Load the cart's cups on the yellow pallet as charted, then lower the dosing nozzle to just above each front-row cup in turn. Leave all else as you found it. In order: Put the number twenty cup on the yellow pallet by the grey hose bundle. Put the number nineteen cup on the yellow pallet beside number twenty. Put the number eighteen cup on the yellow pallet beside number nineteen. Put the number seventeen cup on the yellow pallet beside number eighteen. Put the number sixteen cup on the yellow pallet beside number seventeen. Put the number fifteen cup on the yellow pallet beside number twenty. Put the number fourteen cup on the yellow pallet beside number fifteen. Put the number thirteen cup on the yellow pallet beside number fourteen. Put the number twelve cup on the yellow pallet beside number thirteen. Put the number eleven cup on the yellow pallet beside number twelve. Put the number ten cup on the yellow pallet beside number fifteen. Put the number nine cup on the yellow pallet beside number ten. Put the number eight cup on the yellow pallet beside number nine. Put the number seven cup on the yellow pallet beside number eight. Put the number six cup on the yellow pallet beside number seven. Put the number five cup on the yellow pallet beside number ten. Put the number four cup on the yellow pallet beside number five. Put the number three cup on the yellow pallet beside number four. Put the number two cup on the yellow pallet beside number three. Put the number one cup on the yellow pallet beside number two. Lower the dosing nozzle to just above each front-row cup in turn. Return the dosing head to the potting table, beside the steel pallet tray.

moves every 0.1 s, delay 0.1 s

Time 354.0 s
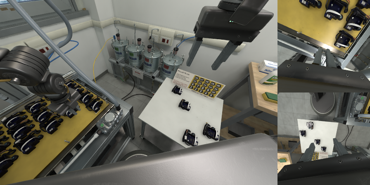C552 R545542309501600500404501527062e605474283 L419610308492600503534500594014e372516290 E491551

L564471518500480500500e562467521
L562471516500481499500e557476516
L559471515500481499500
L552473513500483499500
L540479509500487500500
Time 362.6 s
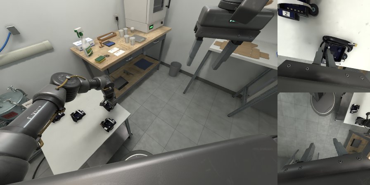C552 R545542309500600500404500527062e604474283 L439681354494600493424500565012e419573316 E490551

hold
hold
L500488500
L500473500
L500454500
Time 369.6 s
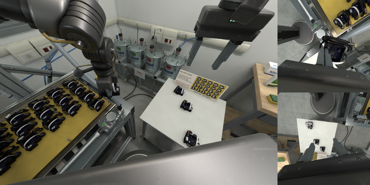C552 R545542309500600500404500527062e604474282 L462587318491600499490500600002e413497301 E491551

L465482464500514500500e461483472
L461490469500514500500e459491475
L461500478499513500500e462500480
L460512488499514500500e463509487
L456521494500517500500e460517489
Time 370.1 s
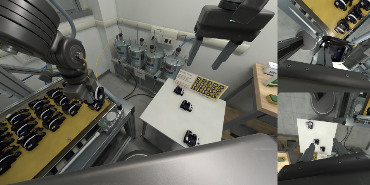C552 R545541309500600500404500527062e605474283 L445583305491600501513500599002e397490290 E491551

L450531499500518500500
L445539502500517500500
L442543504500517501500
L441545505501517501500
L445546506501517501500e456544481
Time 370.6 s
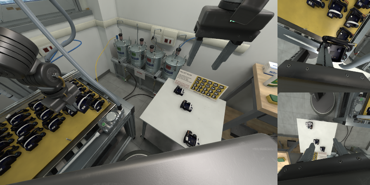C552 R545542309500600500404500527062e605474283 L419601305492600503542501591002e373505285 E491551

L451550505501516500500e462545480
L464558504501511501500e473546491
L478564502e485551503
L491560502
L498551501
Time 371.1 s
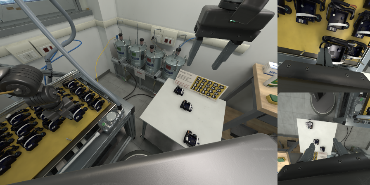C552 R545541309500600500404500527062e605474283 L400629307493600504558501581002e357529280 E491551

L501535501
L501521500
L501509500
hold
L501501501
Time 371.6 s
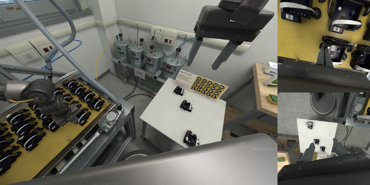C552 R545542309500600500404500527062e604474283 L400642307493600505558500581002e357542283 E491551

hold
hold
L500500500
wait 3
L500500500500500500514
L500500500500500500512
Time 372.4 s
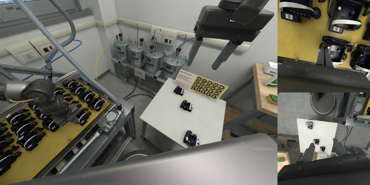C552 R545542309500600500404500527062e604474283 L400642307493600505558500581002e357542283 E491551

hold
hold
L500496500
L500485500
L501470500
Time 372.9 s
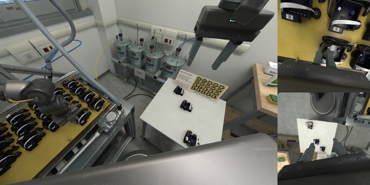C552 R545542309500600500404500527062e604474283 L400641307493600505558500581014e357542283 E491551

L501452500
L506442501500498499500
L518443503499494499500e512457500
L534452507499489500500e529456518
L552463512499483501500e549453535
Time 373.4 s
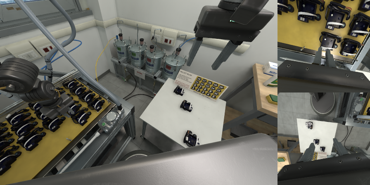C552 R545541309501600500404501527062e605474283 L405617308494600505554499584014e358526280 E491551

L564472514499479500500e560458540
L567475515499478500500
L568473514500478500500
L566471513500477500500
L564470513500477499500e557478517
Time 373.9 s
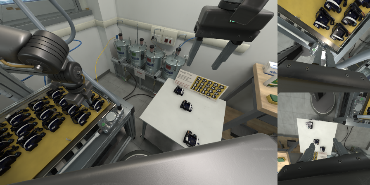C552 R545542309500600500404500527062e604474282 L436602314491600502520500598014e385507296 E490551

L560471513500479499500e553480511
L553474512500482499500e546484508
L539481508500486499500e534490505
L524488505500491499500
L510495502
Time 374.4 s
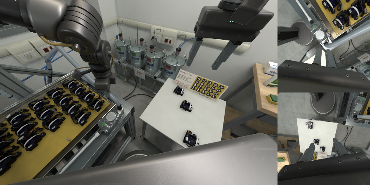C552 R545542309500600500404500528062e604474283 L461590320491600499489500599014e410498302 E490551

L502499501500499500500
hold
L500500500
hold
B500500497
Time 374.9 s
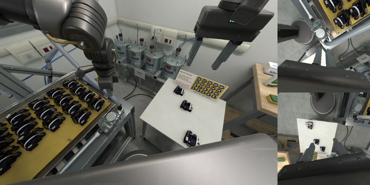C552 R545542309500600500404500527062e604474283 L463589320491600499487500599014e414498302 E491551

B500500492
B500500485
B500500478
B500500471
B500500465
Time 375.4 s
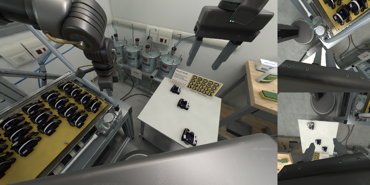C552 R545542309501600500404501527062e604474284 L463589320491600499487500599014e413498301 E491551

R501500499 L501500500 B500500459
R501500499 B500500453
B500500448
L501500500 B500500443
B500500438
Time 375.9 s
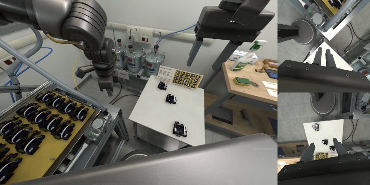C552 R545542309500600500404500527062e603474285 L463589320491600499487500599014e412498301 E491551

B500500432
B500500430
B500500427
B500500423
B500500420
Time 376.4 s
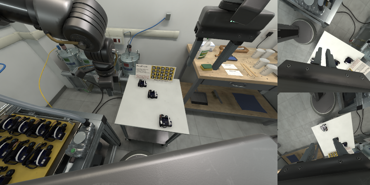C552 R545542309500600500404500527062e603474286 L463589320491600499487500599014e411498300 E491551

R501500499 B500500419
B500500419
B500500417
B500500416
B500500417
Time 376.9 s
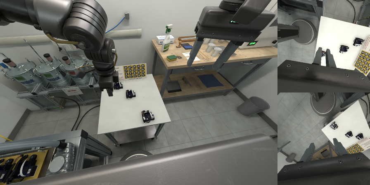C552 R545542309500600500404500527062e603475286 L463589320491600499487500599014e411498300 E491551

B500500418
B500500419
B500500421
B500500425
B500500427
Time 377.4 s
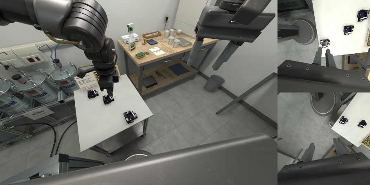C552 R545542309500600500404500527062e603475285 L463589320491600499487500599014e411498300 E490551

B500500431
R499499500 B500500434
B500500440
B500500445
B500500449
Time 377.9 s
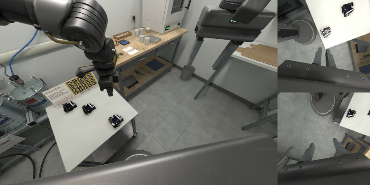C552 R545542309500600500404500527062e603474285 L463589320491600499487500599014e412498301 E490551

B500500455
R499500500 B500500461
B500500468
B500500474
B500500480
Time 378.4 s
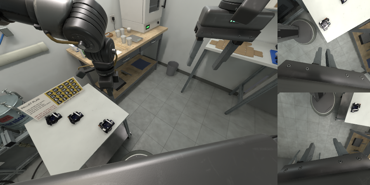C552 R545542309500600500404500527062e604474284 L463589320491600499487500599014e413498302 E490551

L499500499 B500500487
R498500500 L498500499 B500500494
hold
hold
hold
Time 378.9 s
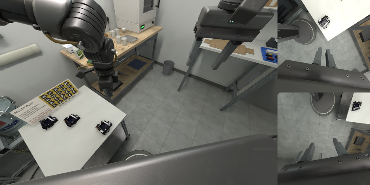C552 R545542309500600500404500528062e604474283 L463589320491600499487500599014e414498302 E490551

hold
hold
L489505500500498500500
L474511500500496500500
L456518501500493500500
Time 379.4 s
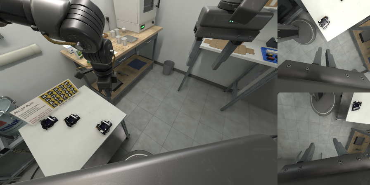C552 R545542309500600500404500527062e604474283 L460590320491600499485500599014e412498303 E490551

L444524501500491500500
L436528501500490500500e448520489
L433529501500489500500e446521484
L432528501500489500500e447523481
L432529500500489500500e449525478
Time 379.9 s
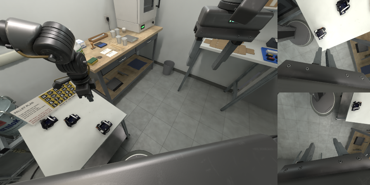C552 R545542309500600500404500527062e605474283 L431603321492600497469500595014e389507299 E491551

L432529501500489501500
L432529501500489501500
L432529501501489501500
L432529501501489500500e466524473
L432529501500489500500e471521474
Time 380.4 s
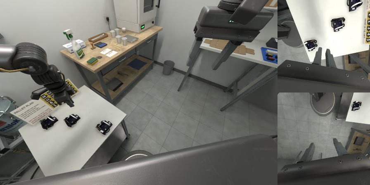C552 R545542309500600500404500527062e605474283 L397618321493600496451500587014e366521287 E491551

L431529501500489501500e476521477
L432529502501489501500e479525480
L432529502501489501500e481530482
L432529502501488501500e485531486
L433532502500487501500e490533492
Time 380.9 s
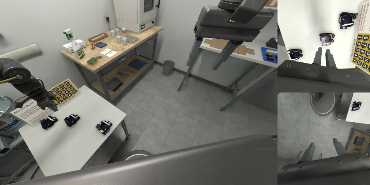C552 R545542309500600500404500527062e604474283 L362633322494600494436501576014e353533275 E491551

L438538502501487500500e495535498
L444544502501489500500e501538505
L454550502501491501500e506540512
L465551504501493501500e512542516
L477544503501496501500e512539515
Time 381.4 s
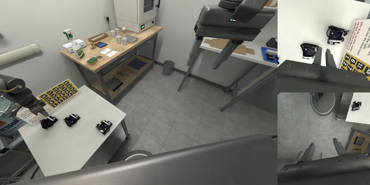C552 R545541309500600500404500527062e605475283 L334654322495600493422501562014e352551276 E491551

L488532503501497501500
L496517503
hold
hold
hold
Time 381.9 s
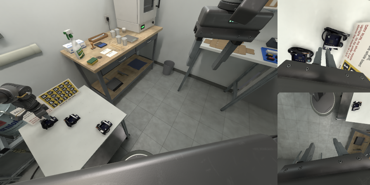C552 R545542309500600500404500527062e604474283 L329666323495600493420500560014e356564280 E491551

hold
hold
hold
L501500501
hold
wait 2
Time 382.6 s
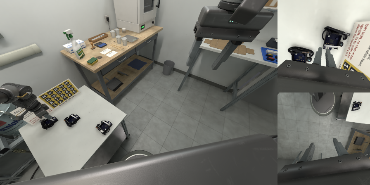C552 R545542309500600500404500527062e604474283 L330666324495600493420500560014e356564280 E491551

L494502492
L489506485
L488513483
L491520487499501499500
L495524494
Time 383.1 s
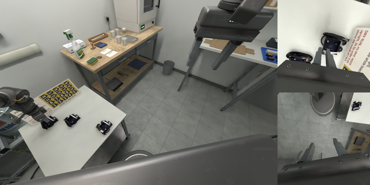C552 R545542309500600500404500527062e604474283 L326669319495600493420500560014e354565278 E491551

L499525498
L501523500
L500519500501500501486
L500511500
hold
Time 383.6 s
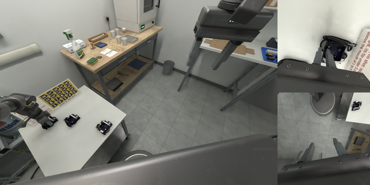C552 R545542309500600500404500527062e604474283 L325681317495600493420500560014e359575280 E490551

L500501500
hold
hold
hold
hold
L500489500
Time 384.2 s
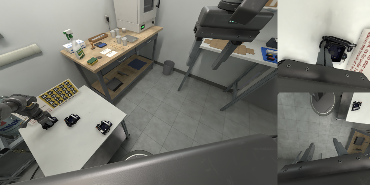C552 R545542309500600500404500527062e604474283 L325681317495600493420500560002e359576280 E491551

L500475500
L500456500
L501444500
L500434500
L501431500e487455485
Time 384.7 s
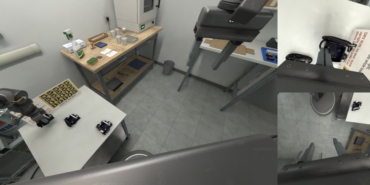C552 R545542309500600500404501527062e605474283 L325669317494600494420500560002e353564275 E491551

L505430500e490456486
Re500501499 L513433500e493460487
L529441501499504499500e495466487
L545452501499509499500e498470490
L557462502499512500500e502469496
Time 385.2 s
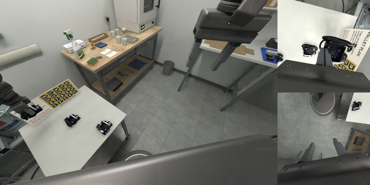C552 R545542309501600500404501527062e605474283 L331633318495600494421500562002e347543267 E491551

L565473502499513500500e505471501
L568479502499512499500e509475509
L569480501499512499500e513474514
L569480501499512499500e516476519
L568480501500513499500e519477522
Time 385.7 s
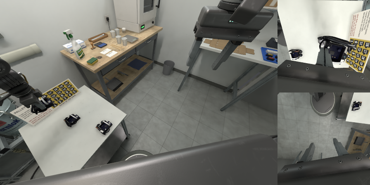C552 R545542309500600500404501527062e604474283 L361619319493600495436500577002e350529268 E490551

L569479502500513499500e525472526
L570479502499512499500e530472529
L569479502499512499500e533475530
L569480502499512500500e536478531
L569480502500513500500e540478531
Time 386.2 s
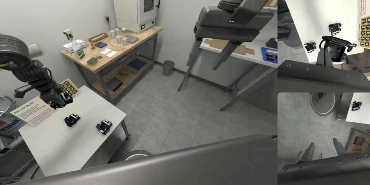C552 R545542309500600500404500527062e604474283 L395608319492600496454500589002e362516280 E491551

L569480501500513499500e544479530
L569480502500513499500e548480529
L570479502499512499500e551480527
L569480502499512499500e553482524
L569480502500512499500e555482520
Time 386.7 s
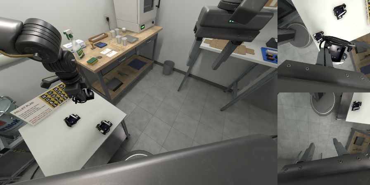C552 R545542309501600500404501528062e604474283 L429598320491600498474500597002e385506295 E491551

L564481501500512500500
L557483500500511500500
L544487500500508499500
L530491501500505499500
L515495501500503499500
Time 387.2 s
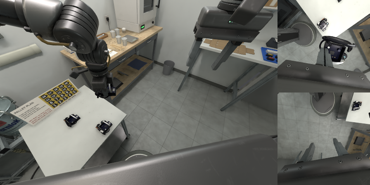C552 R545542309500600500404500527062e604474283 L459590320491600499493500600002e409499302 E491551

hold
L500500500
hold
hold
hold
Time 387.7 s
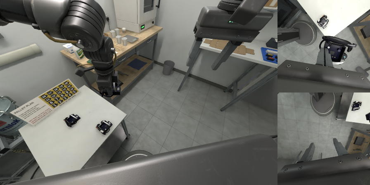C552 R545542309500600500404500527062e605474283 L463589320492600499495501600002e413498303 E491551

hold
L499500499
hold
L500499499
hold
hold
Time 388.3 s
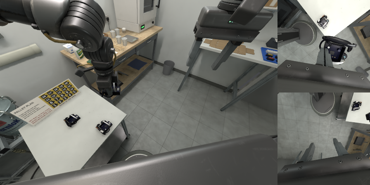C552 R545542309500600500404500527062e605474283 L463589320492600499495501600002e413498303 E491551

hold
B500500501
B500500505
B500500511
B500500518
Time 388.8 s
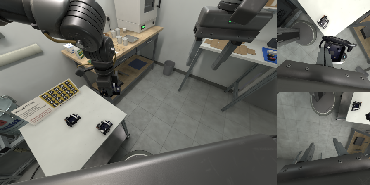C552 R545542309500600500404500527062e605474282 L463588320492600499495501600002e413498303 E490551

B500500525
L498500500 B500500531
R498500500 B500500535
B500500540
L500500499 B500500546
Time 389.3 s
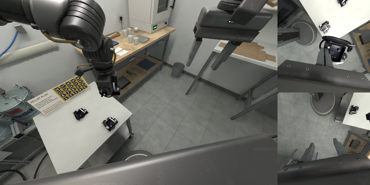C552 R545542309500600500404500528062e605474281 L463589320492600499495501600002e414498304 E491551

B500500551
B500500556
B500500561
B500500565
R499499500 B500500568
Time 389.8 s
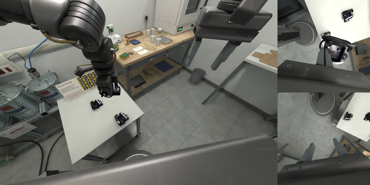C552 R545542309500600500404500527062e606474280 L463589320492600499495501600002e415498305 E490551

B500500571
L499499499 B500500575
B500500577
B500500579
B500500582
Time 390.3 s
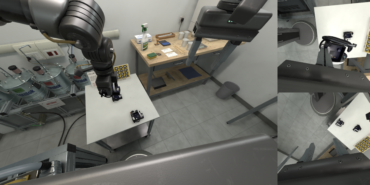C552 R545542309500600500404500527062e606474280 L463588320492600499495501600002e415498305 E491551

B500500583
B500500584
R499500499 B500500583
B500500584
B500500585
